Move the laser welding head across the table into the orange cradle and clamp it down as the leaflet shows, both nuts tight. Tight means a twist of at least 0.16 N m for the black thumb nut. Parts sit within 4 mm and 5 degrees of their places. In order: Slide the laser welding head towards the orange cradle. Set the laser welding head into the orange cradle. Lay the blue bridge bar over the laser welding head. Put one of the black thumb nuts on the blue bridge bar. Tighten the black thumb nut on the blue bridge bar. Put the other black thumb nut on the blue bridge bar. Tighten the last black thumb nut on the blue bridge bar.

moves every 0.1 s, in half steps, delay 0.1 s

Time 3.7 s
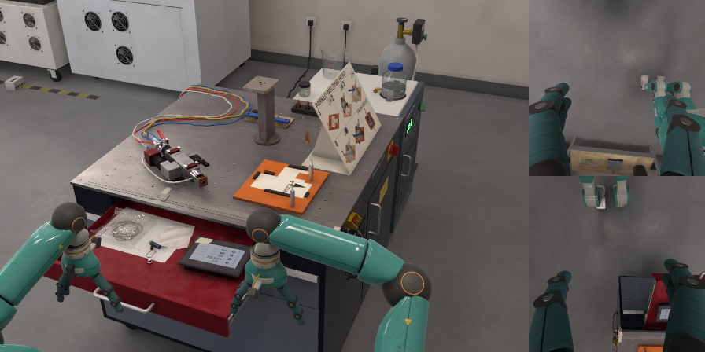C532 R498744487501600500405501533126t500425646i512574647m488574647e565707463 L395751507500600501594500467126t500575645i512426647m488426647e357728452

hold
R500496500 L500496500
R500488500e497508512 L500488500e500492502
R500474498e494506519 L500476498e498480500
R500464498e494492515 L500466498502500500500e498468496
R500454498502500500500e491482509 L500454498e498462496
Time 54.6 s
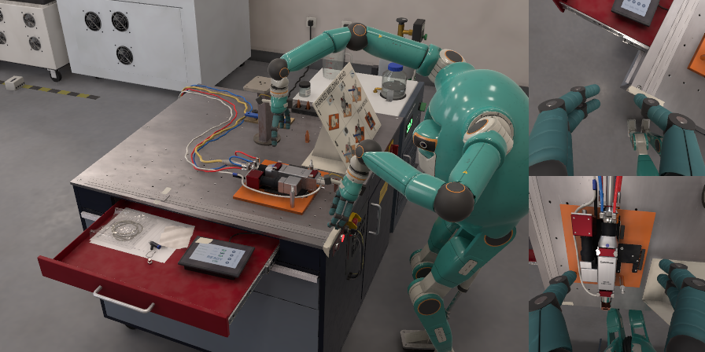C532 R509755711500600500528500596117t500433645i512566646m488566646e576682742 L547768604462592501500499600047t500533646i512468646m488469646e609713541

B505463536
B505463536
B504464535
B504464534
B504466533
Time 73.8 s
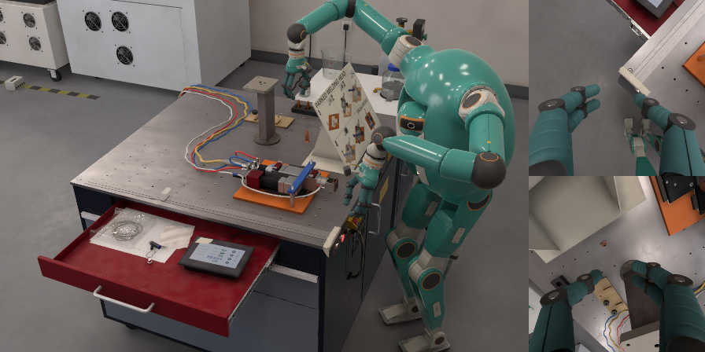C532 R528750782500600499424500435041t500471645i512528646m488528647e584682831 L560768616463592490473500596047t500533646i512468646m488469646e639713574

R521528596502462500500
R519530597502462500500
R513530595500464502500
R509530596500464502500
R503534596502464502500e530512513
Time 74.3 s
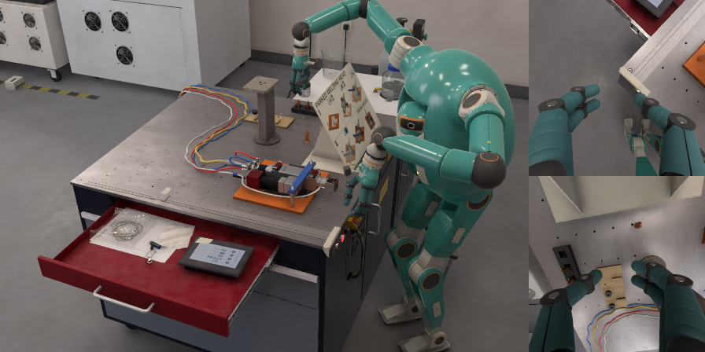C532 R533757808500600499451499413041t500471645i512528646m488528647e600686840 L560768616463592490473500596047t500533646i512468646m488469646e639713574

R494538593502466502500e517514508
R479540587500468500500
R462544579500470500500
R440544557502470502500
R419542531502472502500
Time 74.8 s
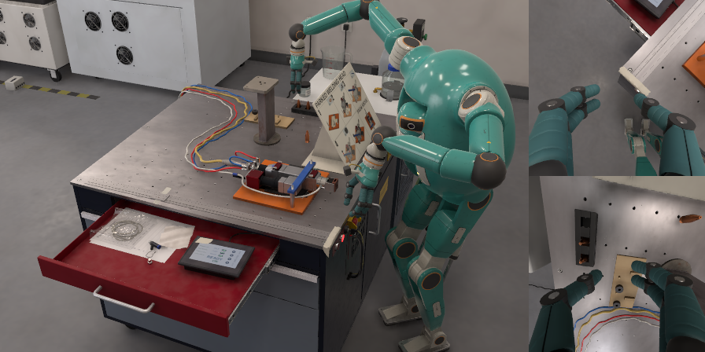C532 R530768833501600499481499402041t500470645i512528646m488528647e601688841 L561768616463592490473500596047t500533646i512468646m488469646e639713574

R409540510502474502500
R407540500502476502500
R419540497500478502500e411526445
R435544497500480502500
R460546498502486502500
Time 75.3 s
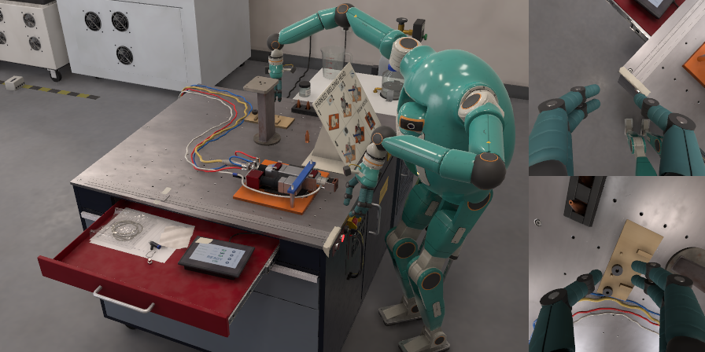C532 R508779837501600499505499400041t500470645i512528646m488528647e576692828 L560768616463592490473500596047t500533646i512468646m488469646e639713574

R484544500
R496534500
R500518500
R500506500
hold
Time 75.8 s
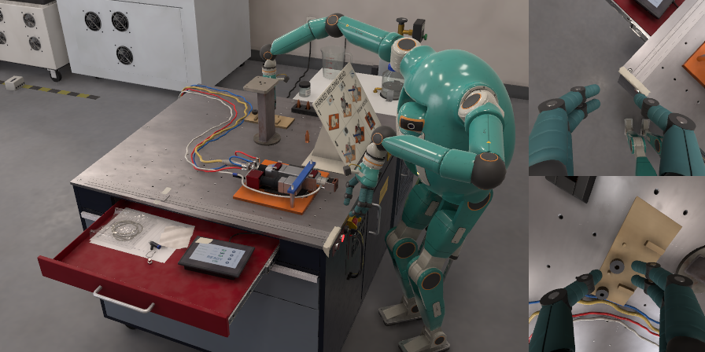C532 R502789837501600500511500401041t500470645i512528646m488528647e568699823 L560768616463592490473500596047t500533646i512468646m488469646e639713574

hold
R496510502
R492520505500500502500
R494526503
R498526502
R500526500
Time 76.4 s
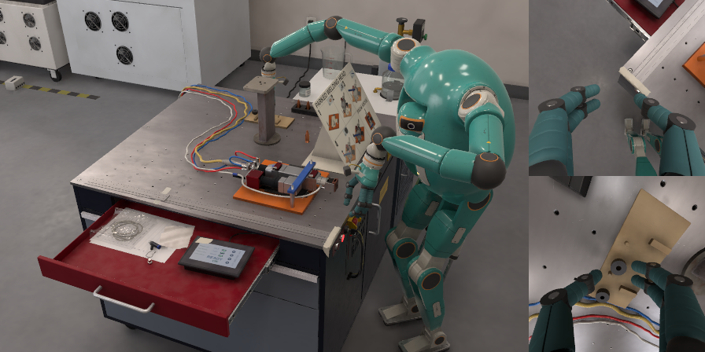C532 R501793838500600500511500401041t500470645i512528646m488528647e567701822 L560768616463592490473500596047t500533646i512468646m488469646e639713574

R500524500
R498516500
R500508500
R500502500
hold
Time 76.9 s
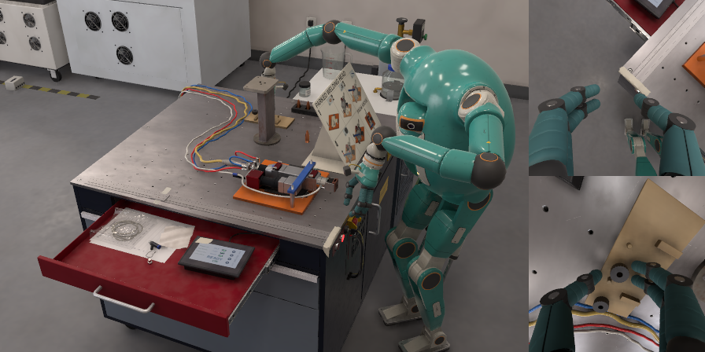C532 R501798838500600500511500401041t500470645i512528646m488528647e566705821 L560768616463592490473500596047t500533646i512468646m488469646e639713574

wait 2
Rt500508500i500492500m500491500
Rt500511500i500489500m500488500
Rt500511500i500489500m500488500
Rt500502500i500498500m500498500
Rt500509497i500493498m500493497
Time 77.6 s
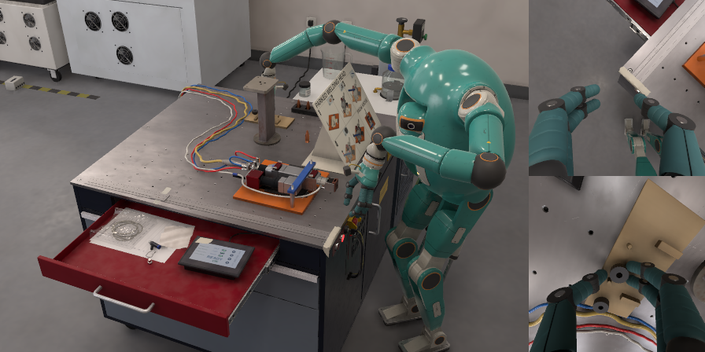C532 R501798838500600500511500401023t500480645i512520646m488519647e566705821 L560768616463592490473500596047t500533646i512468646m488469646e639713574

Rt500516494i500488496m500488495
Rt500521491i500484494m500484494
Rt500518492
Rt500518492i500484494m500485495
hold
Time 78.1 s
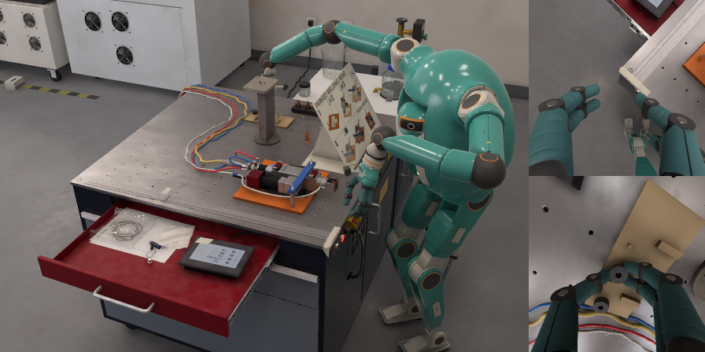C532 R501798838500600500511500401016t500483644i512518646m488516646e566705821 L560768616463592490473500596047t500533646i512468646m488469646e639713574

hold
R500480500
R500460500e506472503
R502440500498492500500e513462507
R508430499500484498500
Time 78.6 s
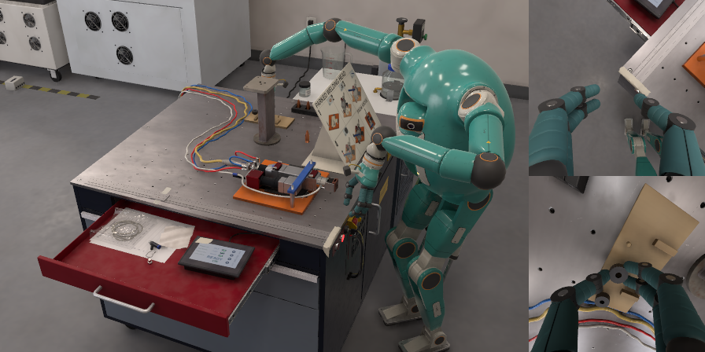C532 R501793838500600500511500401016t500483644i512517646m488515646e567702822 L560768616463592490473500596047t500533646i512468646m488469646e639713574

R524428501500480498500
R545432503500478500500
R569442504500478500500
R587452504500476500500
R595458500500474500500
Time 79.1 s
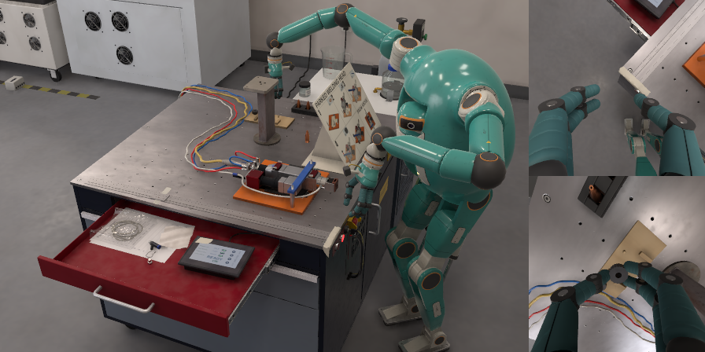C532 R511776838500600500529500404016t500483644i512517646m488515646e580690831 L560768616463592490473500596047t500533646i512468646m488469646e639713574

R593460488500472500500
R578458459500470498500
R559458433500468498500
R535464414500466498500
R515468404498466498500
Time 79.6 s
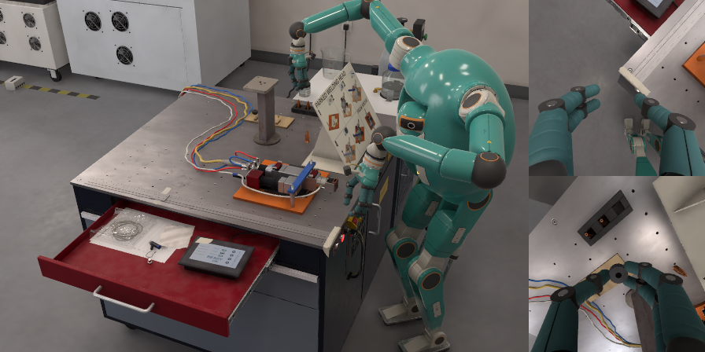C532 R532764830499600500553500415016t500483644i512517646m488515646e604687842 L561768616463592490473500596047t500533646i512468646m488469646e639713574

R503472401498466498500
R497476400500464498500
R490478396500464498500
R485478397500464500500
R481480400498462500500
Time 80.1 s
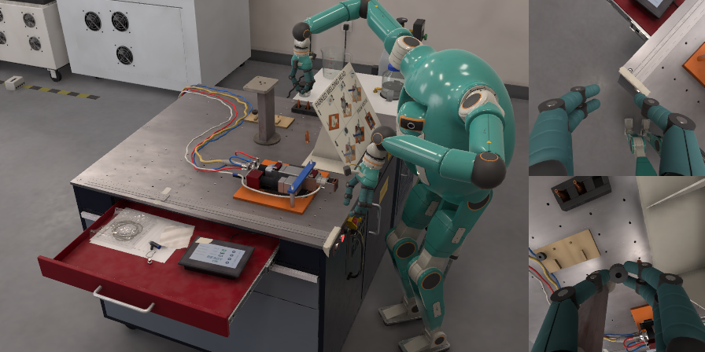C532 R533757804500600500578500437016t500483644i512517646m488515646e598686839 L560768616463592490473500596047t500533646i512468646m488469646e639713574

R481480400498462500500e439480460
R481482400500462500500e434476453
R479482400500462500500e434478447
R481486400500462500500e435480443
R481486400498462500500e439482438
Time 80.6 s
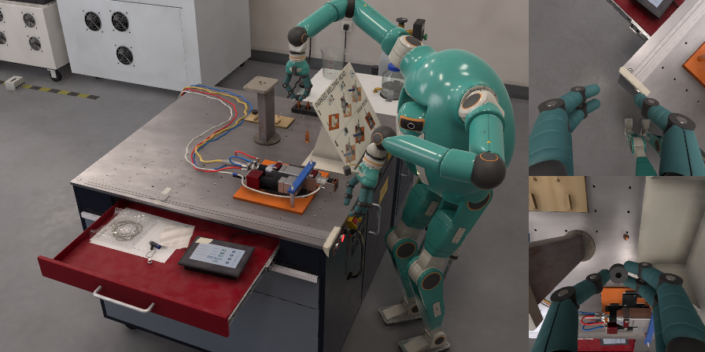C532 R528752776500600500595500469016t500483644i512517646m488515646e580681827 L560768616463592490473500596047t500533646i512468646m488469646e639713574

R483488397498462500500e442482434
R485494397500462500500
R487496397500462502500
R487500397498464502500
R489504397498464500500
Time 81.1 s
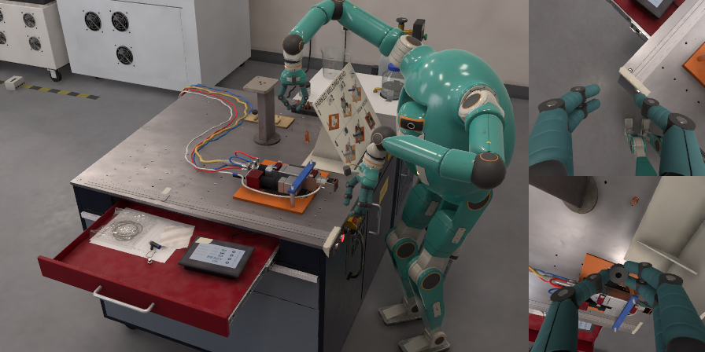C532 R523749748500600500600500505016t500483644i512517646m488515646e564677809 L560768616463592490473500596047t500533646i512468646m488469646e639713574

R491506398498464500500e458500416
R493510398500466500500e464502413
R493514398500466502500e466512411
R495520398498468502500e472516413
R499526400498470500500e476520412
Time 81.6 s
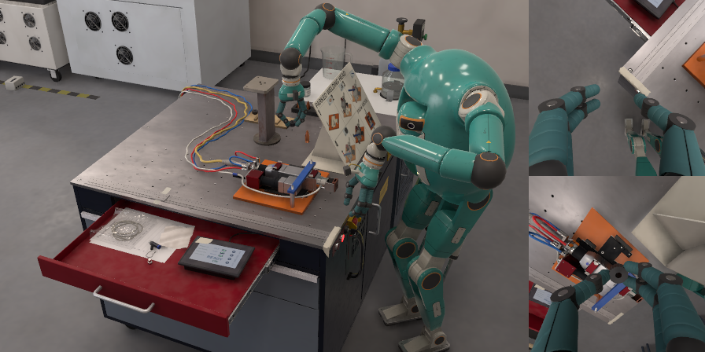C532 R520751720500600500593500537016t500483644i512517646m488515646e553678785 L560767616463592490473500596047t500533646i512468646m488469646e639713574

R501526401498470500500e482524411
R501532401500470502500e486530409
R501532401498472502500e494530408
R505538403498474500500e498536408
R505534403498476502500e506536405
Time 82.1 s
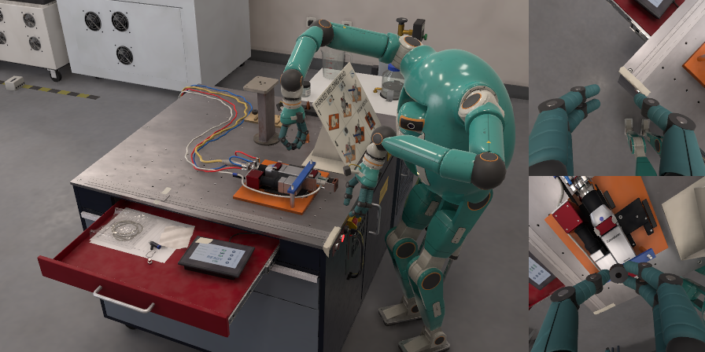C532 R520760693501600500579499562016t500483644i512517646m488515646e548686760 L560768616463593490473500596047t500533646i512468646m488469646e639713574

R506540405500478502500e511544402
R502534411498482502500e518542407
R503530421498484500500e525540417
R502524441498490500500e523532435
R502522460
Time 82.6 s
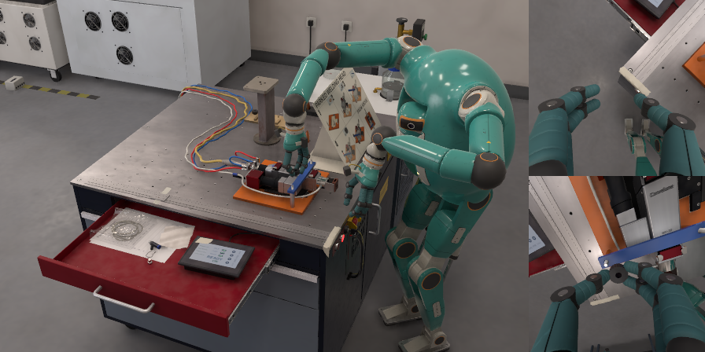C532 R521769668501600500565500576016t500483644i512517646m488515646e552697734 L560768616463592490473500596047t500533646i512468646m488469646e639713574

R500514480500500502500
R499506492
hold
hold
hold
